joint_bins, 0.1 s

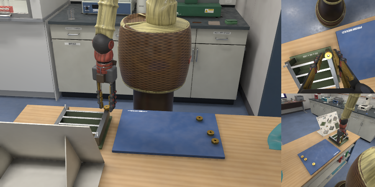R joints 102 30 40 91 0 19 -11, -75 -504 78, 0 0 -100, 100 -1 0, 38. Torso joints 421. Base. Camera 407 -1542 749, -27 84 -48, 95 30 0

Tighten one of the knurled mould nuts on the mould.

128 128 128 128 128 128 85 74 128 128 128 128
